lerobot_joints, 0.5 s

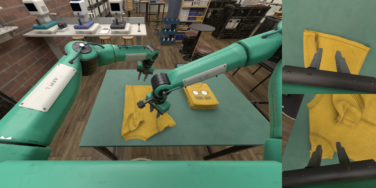R joints 112 26 -118 128 -85 64 -36, 406 -77 112, 0 1 -100, 75 66 1, 36. L joints 97 -2 -113 55 100 -87 55, 704 -6 100, 1 26 -96, 1 -96 -26, 34. Torso joints 590. Base. Head 0 49. Camera 134 -2 578, 66 0 -75, 0 -100 0
{"right_j1.pos": 112.2, "right_j2.pos": 26.4, "right_j3.pos": -117.7, "right_j4.pos": 128.0, "right_j5.pos": -84.5, "right_j6.pos": 64.2, "right_j7.pos": -35.6, "right_grip.pos": 33, "left_j1.pos": 97.2, "left_j2.pos": -2.2, "left_j3.pos": -113.4, "left_j4.pos": 55.1, "left_j5.pos": 100.3, "left_j6.pos": -87.2, "left_j7.pos": 55.1, "left_grip.pos": 31, "t1.pos": 589.6, "forward.pos": 0.0, "left.pos": 0.0, "turn_left.pos": 0.0, "pan.pos": 0.0, "tilt.pos": 48.6}

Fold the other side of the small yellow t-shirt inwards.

{"right_j1.pos": 113.0, "right_j2.pos": 32.9, "right_j3.pos": -119.6, "right_j4.pos": 129.8, "right_j5.pos": -85.2, "right_j6.pos": 65.2, "right_j7.pos": -60.1, "right_grip.pos": 33, "left_j1.pos": 96.3, "left_j2.pos": -2.7, "left_j3.pos": -110.4, "left_j4.pos": 54.5, "left_j5.pos": 101.4, "left_j6.pos": -83.8, "left_j7.pos": 55.6, "left_grip.pos": 33, "t1.pos": 588.7, "forward.pos": 0.2, "left.pos": 0.0, "turn_left.pos": 0.0, "pan.pos": 0.0, "tilt.pos": 48.6}
